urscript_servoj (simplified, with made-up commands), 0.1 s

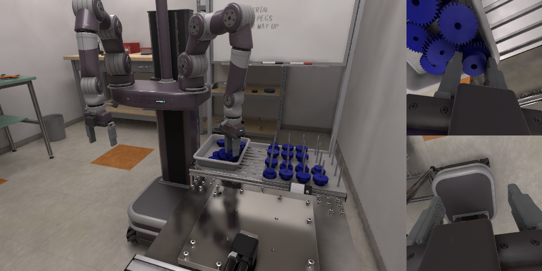R joints -17 17 40 112 0 11 17, 333 -105 131, 0 0 -100, 0 -100 0, 94. L joints 64 26 44 120 0 -10 80, 158 390 72, 0 1 -100, 58 81 1, 34. Torso joints 576. Base. Camera 1045 582 524, -87 -31 -39, -33 94 -2
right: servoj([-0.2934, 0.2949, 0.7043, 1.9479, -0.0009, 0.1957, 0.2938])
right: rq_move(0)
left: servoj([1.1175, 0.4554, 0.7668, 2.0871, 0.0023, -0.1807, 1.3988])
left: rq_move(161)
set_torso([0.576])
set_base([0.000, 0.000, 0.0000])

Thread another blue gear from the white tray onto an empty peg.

right: servoj([-0.2939, 0.2946, 0.7044, 1.9481, -0.0010, 0.1955, 0.2948])
left: servoj([1.1839, 0.3463, 0.6863, 2.1399, -0.0203, -0.0419, 1.3288])
left: rq_move(188)
set_base([0.000, 0.000, -0.0001])
